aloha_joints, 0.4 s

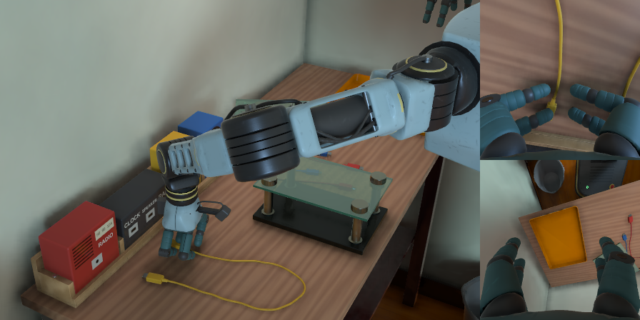R joints 122 89 -99 117 -79 110 120, 362 -392 1078, 0 0 -100, 0 100 0, 112, tips 19 -66 131, 19 66 131, -19 66 131, -19 -66 131. L joints 89 76 -120 96 -93 59 139, 408 429 779, -1 -1 -100, -49 87 0, 23, tips 19 20 109, 19 -20 109, -19 -17 106, -19 19 109. Torso joints 686. Base. Camera -352 1058 1599, 60 -61 -52, -71 -70 1
[1.555, 1.334, -2.103, 1.675, -1.621, 1.033, 2.432, 0.21, 0.019, 0.020, 0.109, 0.019, -0.020, 0.109, -0.019, -0.017, 0.106, -0.019, 0.019, 0.109, 2.135, 1.546, -1.732, 2.035, -1.370, 1.923, 2.095, 1.00, 0.019, -0.066, 0.131, 0.019, 0.066, 0.131, -0.019, 0.066, 0.131, -0.019, -0.066, 0.131, 0.686, 0.000, 0.000, 0.000]

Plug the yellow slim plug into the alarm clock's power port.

[1.581, 1.356, -2.088, 1.701, -1.621, 1.078, 2.431, 0.22, 0.019, 0.020, 0.109, 0.019, -0.020, 0.109, -0.019, -0.028, 0.112, -0.019, 0.020, 0.109, 2.135, 1.545, -1.732, 2.034, -1.370, 1.923, 2.096, 1.00, 0.019, -0.066, 0.131, 0.019, 0.066, 0.131, -0.019, 0.066, 0.131, -0.019, -0.066, 0.131, 0.686, 0.000, 0.000, 0.000]
